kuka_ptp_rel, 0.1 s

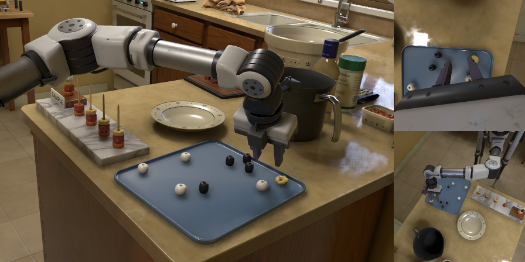R joints -13 108 92 84 99 88 -86, 830 -263 57, 45 12 -89, 25 -97 -1, 37. Torso joints 565. Camera 142 -720 466, 66 63 -41, 71 -70 7

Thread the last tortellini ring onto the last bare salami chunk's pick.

PTP_REL {A1 1.91, A2 -0.32, A3 0.54, A4 -2.41, A5 0.15, A6 0.36, A7 -0.08}
